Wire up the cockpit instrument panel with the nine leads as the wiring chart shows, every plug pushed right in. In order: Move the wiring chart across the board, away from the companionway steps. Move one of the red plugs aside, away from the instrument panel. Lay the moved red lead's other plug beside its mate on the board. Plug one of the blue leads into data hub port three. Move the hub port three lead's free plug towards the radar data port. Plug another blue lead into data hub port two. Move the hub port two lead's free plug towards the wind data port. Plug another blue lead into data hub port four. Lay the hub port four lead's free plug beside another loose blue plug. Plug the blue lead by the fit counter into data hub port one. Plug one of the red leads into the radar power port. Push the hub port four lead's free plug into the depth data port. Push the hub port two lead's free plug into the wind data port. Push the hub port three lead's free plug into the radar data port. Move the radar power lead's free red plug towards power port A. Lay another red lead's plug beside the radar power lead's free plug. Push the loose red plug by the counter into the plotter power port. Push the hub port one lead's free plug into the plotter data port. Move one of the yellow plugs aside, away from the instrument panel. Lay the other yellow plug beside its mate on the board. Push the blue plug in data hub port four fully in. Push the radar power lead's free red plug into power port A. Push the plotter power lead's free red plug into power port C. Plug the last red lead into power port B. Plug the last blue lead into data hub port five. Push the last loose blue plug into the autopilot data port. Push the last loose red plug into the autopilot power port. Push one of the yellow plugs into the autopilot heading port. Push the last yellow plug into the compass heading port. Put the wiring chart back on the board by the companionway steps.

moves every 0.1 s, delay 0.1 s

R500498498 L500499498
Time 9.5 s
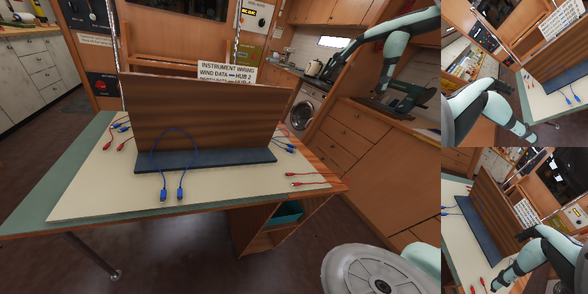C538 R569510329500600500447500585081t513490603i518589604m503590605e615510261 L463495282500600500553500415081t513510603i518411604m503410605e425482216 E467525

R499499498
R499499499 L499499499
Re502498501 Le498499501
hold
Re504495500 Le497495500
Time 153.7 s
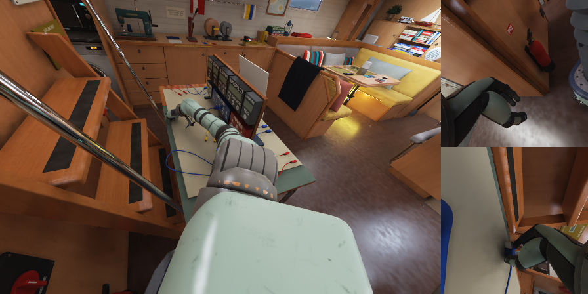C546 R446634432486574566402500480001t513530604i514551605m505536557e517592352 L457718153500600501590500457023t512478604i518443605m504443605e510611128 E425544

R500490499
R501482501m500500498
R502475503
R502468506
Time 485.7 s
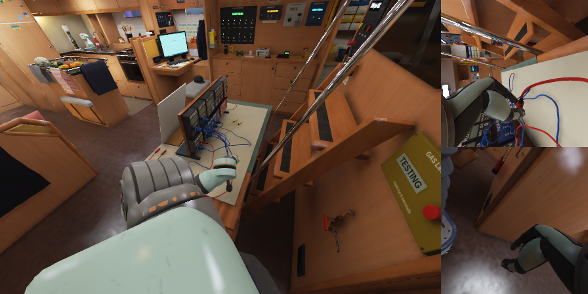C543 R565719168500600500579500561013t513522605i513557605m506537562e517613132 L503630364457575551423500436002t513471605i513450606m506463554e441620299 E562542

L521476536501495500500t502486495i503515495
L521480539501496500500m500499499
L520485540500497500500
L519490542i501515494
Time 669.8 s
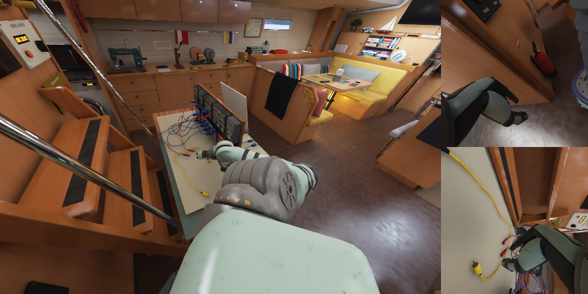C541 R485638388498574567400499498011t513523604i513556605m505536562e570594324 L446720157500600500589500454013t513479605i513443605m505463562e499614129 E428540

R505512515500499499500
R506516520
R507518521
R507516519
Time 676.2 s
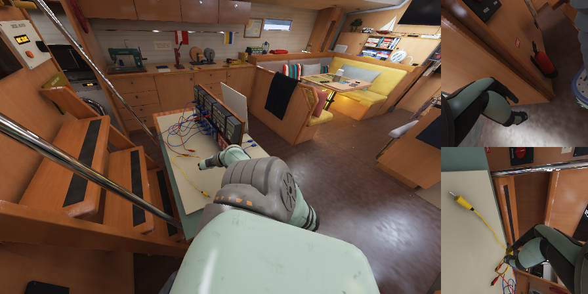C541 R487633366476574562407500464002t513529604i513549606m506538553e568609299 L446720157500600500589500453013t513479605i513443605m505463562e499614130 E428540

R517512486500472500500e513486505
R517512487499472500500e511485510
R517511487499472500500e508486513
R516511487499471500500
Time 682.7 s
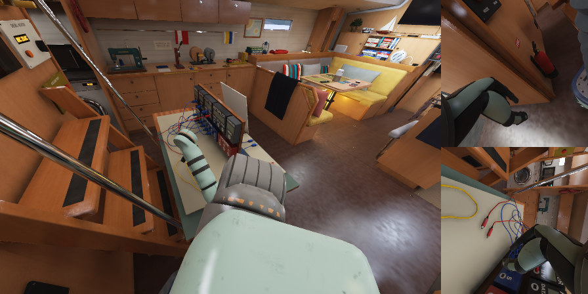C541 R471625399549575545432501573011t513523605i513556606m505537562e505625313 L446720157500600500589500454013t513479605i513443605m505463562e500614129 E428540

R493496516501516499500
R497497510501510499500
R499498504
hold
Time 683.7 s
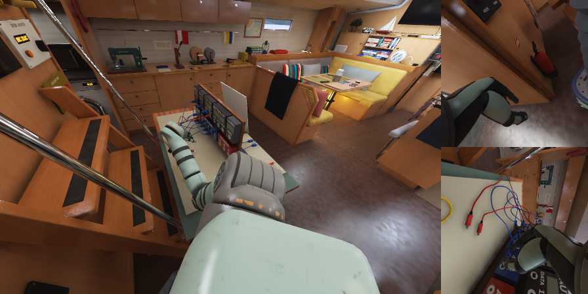C541 R468624407560574531454500589011t513523605i513556606m505537562e492619319 L446720157500600500589500454013t513479605i513443605m505463562e500614129 E428540

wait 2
R502498500 B500500501
R504498500500501500500 B500499503
R508499499500502500500 B499497507
R512499499500502500500 B498496511
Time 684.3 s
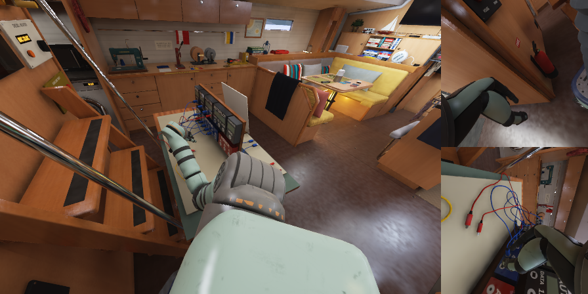C541 R470624407560574531454500589011t513523605i513556606m505537562e493620319 L447720157500600500589500454013t513478605i513443605m505463562e500614129 E428540

R515499500500503500500 B498495514
R518499500500504500500 B497494517
R519499499500504500500 B497493519
R520499498500504500500 B497493520
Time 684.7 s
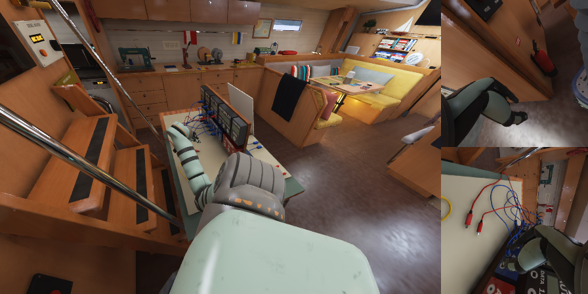C541 R477624406561574528459500591011t513523605i513556606m505537562e495621318 L447720157500600500589500453013t513479605i513443605m505463562e499614129 E428540

R520499498500504500500 B497492521
R519499497500504500500 B497492521
R519499497500504500500e509503499 B497493519
R517499497500504499500 B497494517
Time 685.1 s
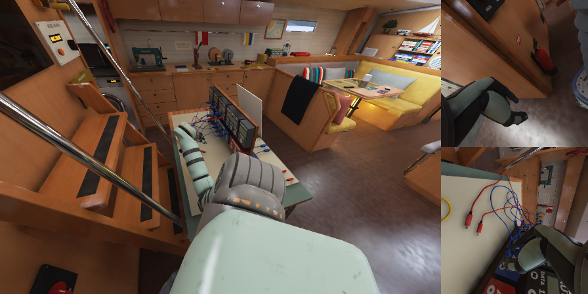C541 R485624405562574524464500593011t513523605i513556606m505537562e498622316 L446720157500600500589500453013t513479605i513443605m505463562e499614129 E428540

R513498497500503499500 B497495515
R510498497500502500500 B498496512
R507498498500502500500 B499497508
R503498499 B499498504
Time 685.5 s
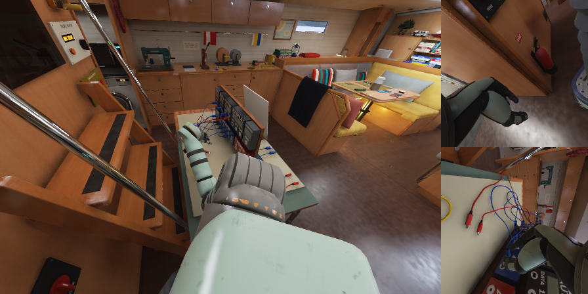C541 R491624404563574522468500595011t513523605i513556606m505537562e500623315 L446720157500600500589500454013t513479605i513443605m505463562e499614129 E428540

hold
R500499499
hold
hold
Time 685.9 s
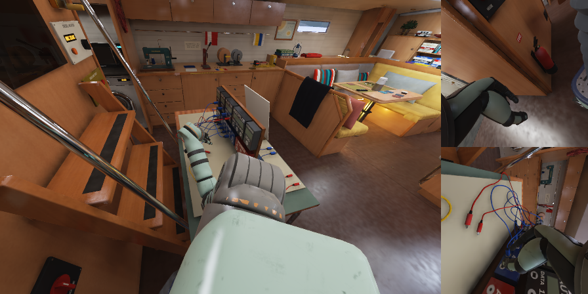C541 R491624404564574521469500595011t513523605i513556606m505537562e500623315 L446720157500600500589500454013t513479605i513443605m505463562e500614129 E428540

hold
hold
R500498500 L500500500
Re497504502 L500504500e500505500
Re495509504 L501509500e500510500
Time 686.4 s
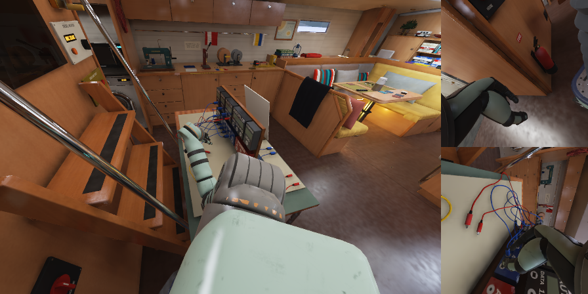C541 R491624404564574521469500595011t513523605i513556606m505537562e500623315 L446720157500600500589500453013t513479605i513443605m505463562e500614129 E428540

Re492513505 L501513499e500513499
R500497500e491514506 L500514499e500515500
Re490515507 L500516500e500516500
Re490514507 L500515500e499516500
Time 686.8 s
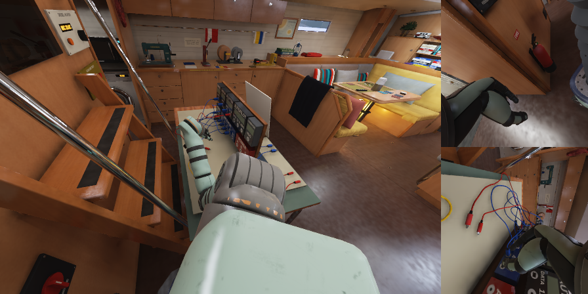C541 R494617403564574521469500595011t513523605i513556606m505537562e500621317 L449720156500600500588500453013t513478605i513443605m505463562e502613129 E428540

R500498500e491512507 L500513500e499514500
Re494509505 L500509500e500511501
R500499499 L499505500e500507501
hold
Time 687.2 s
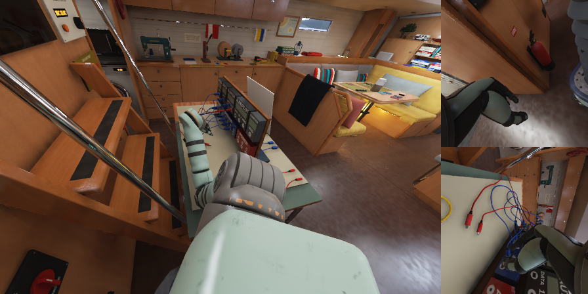C542 R497610402564574521469500595011t513523605i513556606m505537562e499620318 L452719155500600500588500453013t513478605i513443605m505463562e504612128 E428540

hold
hold
hold
R505502510t500499500i500501500
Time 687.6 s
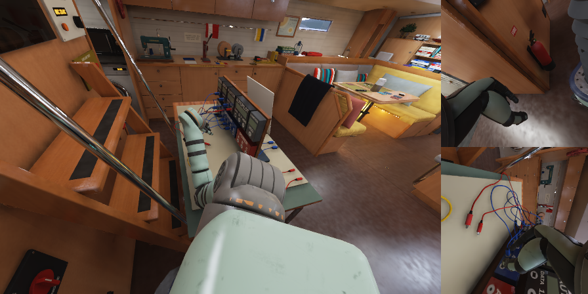C542 R497610402564574521469500595011t513523605i513556606m505537562e499620319 L452719155500600500588500453013t513479605i513443605m505463562e504613128 E428540

R509504521
R514507532
R519510541
R521511544
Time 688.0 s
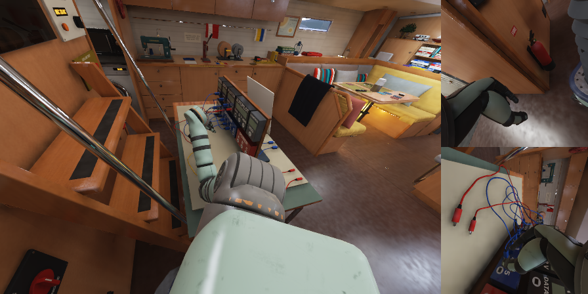C542 R502613413564574520469501595013t513522605i513557606m505537562e502618324 L452719155500600500588500453013t513479605i513443605m505463562e504613128 E428540

R521510543
R520510534501499501500 L500499500
R518511525
R518511518
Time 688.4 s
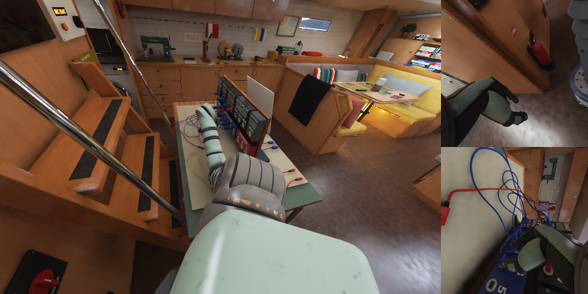C542 R510619430564574520469501595013t513522605i513557606m505537562e510612334 L452719155500600500588500453013t513479605i513443605m505463562e504613128 E428540

R518511513
R515509509
R510506506
R505502502
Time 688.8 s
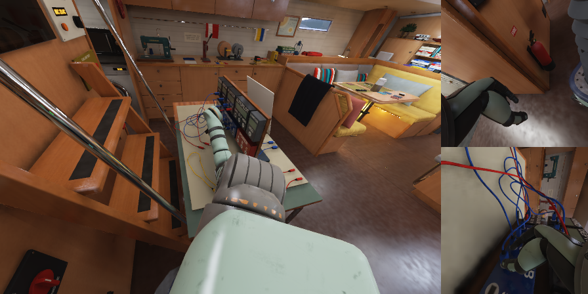C542 R517624436564574521469500595013t513522605i513557606m505537562e516610338 L451719155500600500588500453013t513479605i513443605m505463562e504613128 E428540

hold
hold
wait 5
R499498499
hold
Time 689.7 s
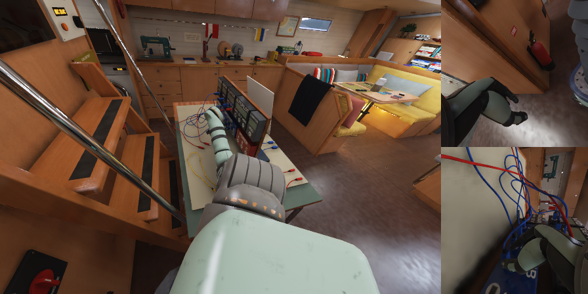C542 R518624436564574521469500595013t513522605i513557606m505537562e517610338 L452719155500600500588500453013t513479605i513443605m505463562e504613128 E428540

hold
hold
R504502501
R507505502
R506504501
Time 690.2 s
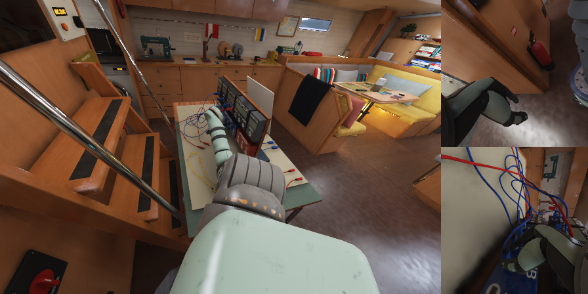C542 R518625436564574521469500595013t513522605i513557606m505537562e517610338 L452719155500600500588500453013t513478605i513443605m505463562e504613128 E428540

R503502501
R501501500
hold
R500498499
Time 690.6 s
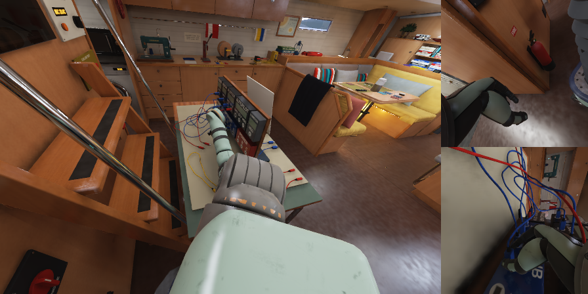C542 R520627437564574521469500595013t513522605i513557606m505537562e519610338 L451719155500600500588500453013t513478605i513443605m505463562e504613128 E428540

Rt500503500i500497500
Rt500506500i500494500
hold
Rt500505500i500494500
Rt500499500i500494500
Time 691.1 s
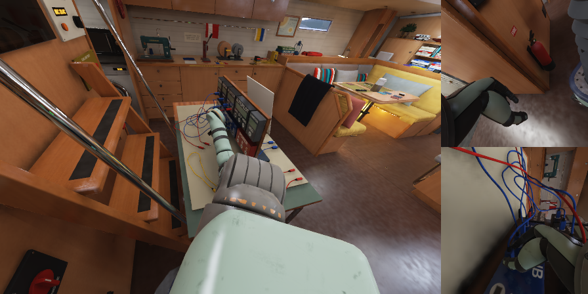C542 R520627437564574521469500595007t513525605i513553606m505537562e519610338 L452719155500600500588500453013t513479605i513443605m505463562e504613128 E428540

Rt500504498i500495498
Rt501511497i502489496m500500498
Rt502518494i503485494m500500497
Rt502518494i503485494
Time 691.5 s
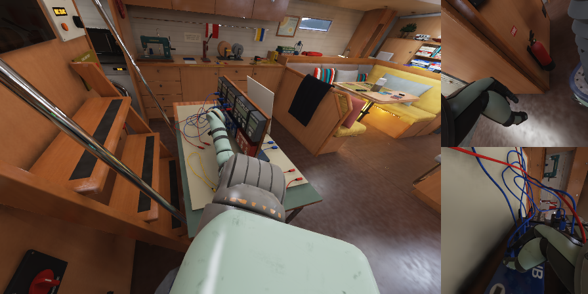C542 R520627437564574521469500595005t513526604i513550605m505537562e519610338 L452719155500600500588500453013t513479605i513443605m505463562e504613128 E428540

Rm500500497
Ri502484494
Rm501500497
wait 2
R500499500t503526489i504475488m500500498
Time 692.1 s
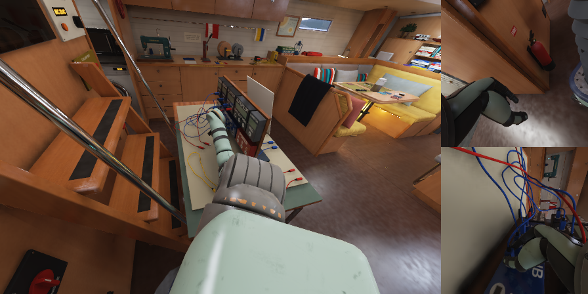C542 R520627437564574521469500595004t513527604i514550606m506537557e519610338 L451719155500600500588500453013t513478605i513443605m505463562e504613128 E428540

R501499500t505536480i507466478m500500498
R502499500t505537479i507466477m500500498
R504499500t505537479i507465477m500500498
R506499500m500501498
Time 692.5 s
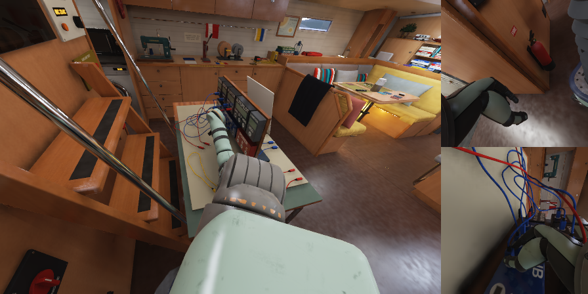C542 R520627437564574521469500595003t513528604i514549605m506537555e519610338 L452719155500600500588500453013t513479605i513443605m505463562e504613128 E428540

R508500501
R509500501
R509500501
R509500501
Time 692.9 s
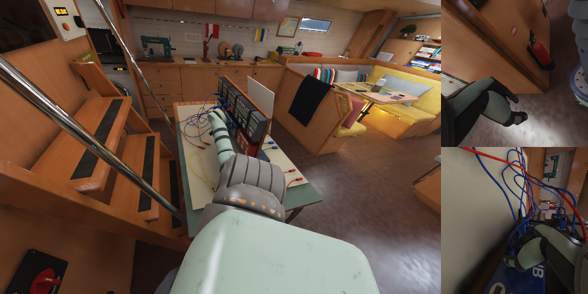C542 R522627438563574521468500595003t514528604i514549605m506538553e521610338 L452720155500600500588500453013t513479605i513443605m505463562e505613128 E428540

R509500501
hold
hold
R506500501
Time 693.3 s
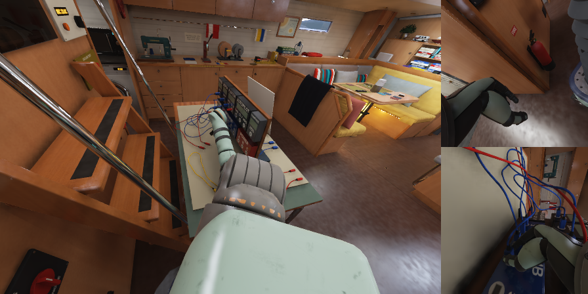C542 R523627438563574522468500595003t515528604i514549605m506538553e522610338 L452720156500600500588500453013t513479605i513443605m505463562e505613128 E428540

R504500501
hold
hold
hold
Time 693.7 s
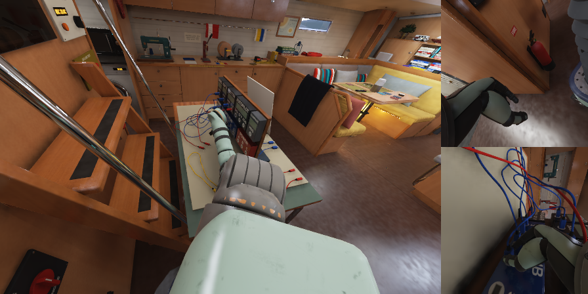C542 R522627438563574521468500595003t515528604i514549605m506538553e521609338 L452719155500600500589500453013t513479605i513443605m505463562e505613128 E428540

R505501502
hold
R507501502
R509501502
R511501502
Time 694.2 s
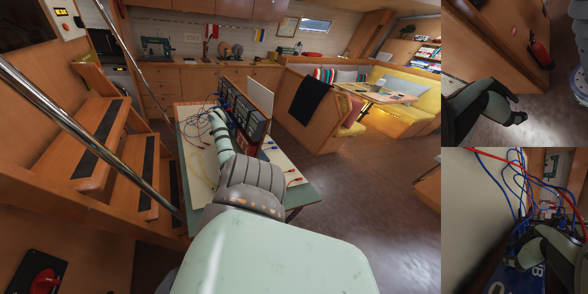C542 R522627438563574521468500595003t515528604i514549605m506538553e521609339 L452720156500600500589500453013t513479605i513443605m505463562e505613129 E428540

R512501503
hold
hold
R508502502
R507502502
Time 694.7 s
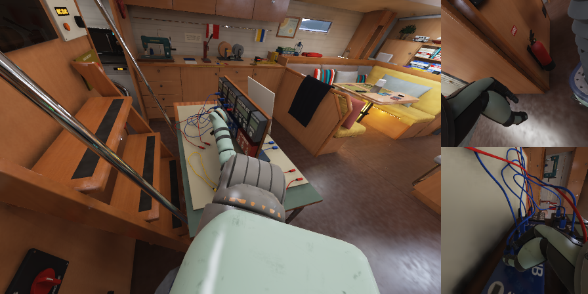C542 R523627438563574522468500595003t516528604i514549605m506538553e522609339 L453720156500600500588500453013t513479605i513443605m505463562e506613129 E428540

R507502502
hold
hold
R504500501500500500500
R501499500t501529486i504472484
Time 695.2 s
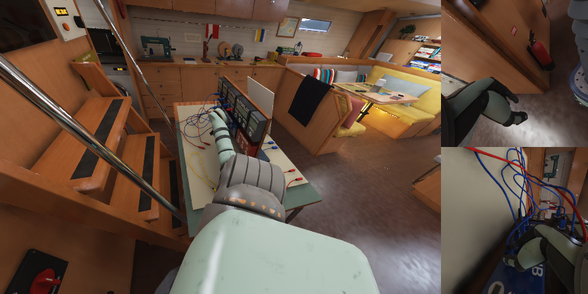C542 R522627438563574522468500595003t516528604i514549605m506538553e521609339 L452720156500600500589500453013t513479605i513443605m505463562e505613129 E428540

R501498500t500511497i501490496
Rt501500500i500501500
Rt501499500i500501500
Rt500499500i500502500
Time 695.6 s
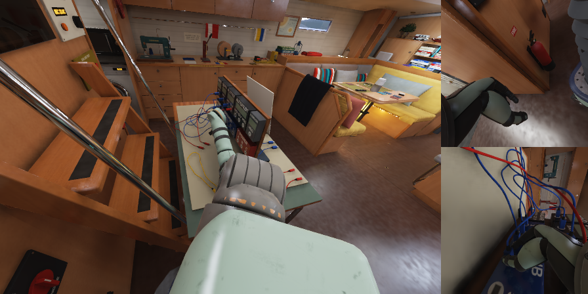C542 R521627438563574522468500595006t516526605i514551605m506538553e520609338 L452719155500600500588500453013t513479605i513443605m505463562e504613128 E428540

Rt500498500i500502500
Rt499496500i500505500m500500501
Rt498496500i499505500m500499504
Rt497498500i499503500m500500505
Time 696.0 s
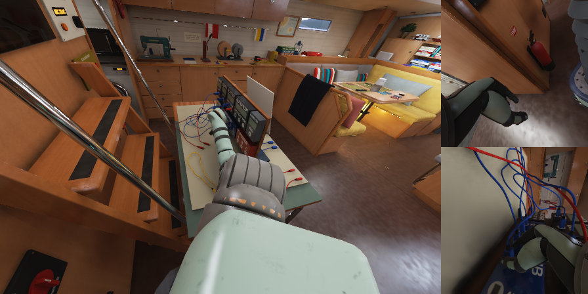C542 R522627438563574521468500595011t516523605i514554605m506538553e520609338 L451719155500600500588500453013t513479605i513443605m505463562e504613128 E428540

Rm500500505
R499498499m499500505
R497495498m499500502
R495490496m500500502
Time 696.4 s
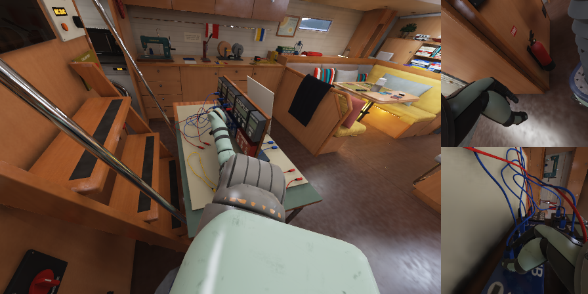C542 R521626438563574521468500595013t513521605i513556605m505537560e520609338 L452719155500600500588500453013t513479605i513443605m505463562e504613128 E428540

R491485493e497501500
R488483489
R485485480m500500501
R483486473i500501500
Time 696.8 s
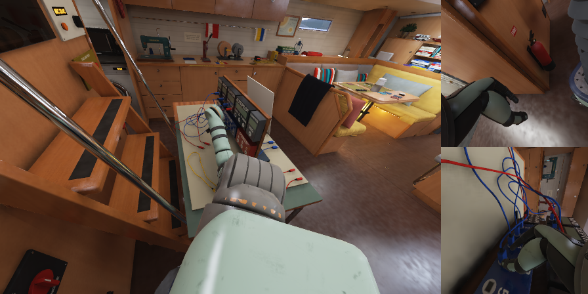C542 R517621434563574522468500595013t513521605i513556605m506538561e518610337 L452719155500600500588500453013t513479605i513443605m505463562e504613128 E428540

R479484472
R476480474m500499501
R472475478499501500500
R471473481
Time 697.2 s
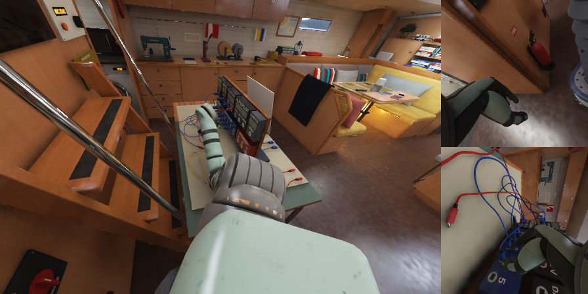C542 R507613422563575522468499595013t513521605i513557606m505537562e510615332 L452719155500600500588500453013t513479605i513443605m505463562e504613128 E428540

R476478485
R484484490500501499500
R492491495
hold
